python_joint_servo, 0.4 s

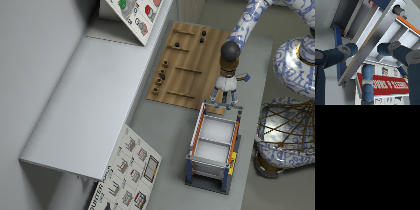R joints -7 40 56 92 -25 49 -26, 404 428 270, -2 34 -94, -3 94 34, 34, tips 0 -25 146, 22 12 146, -21 12 146. Torso joints 578. Base. Camera 307 1340 1684, 21 -50 -84, -96 -28 -8
arm.servo_j([-0.115, 0.692, 0.979, 1.613, -0.441, 0.852, -0.461])
arm.gripper.move(0.034)
arm.move_thumb(0.000, -0.025, 0.146)
arm.move_index(0.022, 0.012, 0.146)
arm.move_middle(-0.021, 0.012, 0.146)
torso.move(0.578)
base.move(0.000, 0.000, 0.000)

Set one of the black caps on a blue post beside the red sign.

arm.servo_j([-0.109, 0.676, 0.992, 1.594, -0.425, 0.883, -0.468])
arm.gripper.move(0.035)
arm.move_index(0.021, 0.013, 0.146)
arm.move_middle(-0.022, 0.012, 0.147)
